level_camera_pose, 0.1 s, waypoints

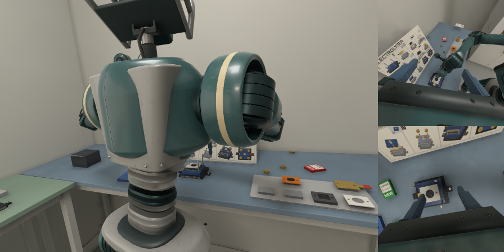R 33 305 866, 12 94 32, 94 0 -35, 78. L -101 -9 868, 83 56 0, -8 12 -99, 110. Base. Camera 419, -2 20 98, 100 8 0
R508576466512594532594500465078 L475498467583556500492512401110 B500500500

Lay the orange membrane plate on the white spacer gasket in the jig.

R521575460512594532594500466078 B499500500
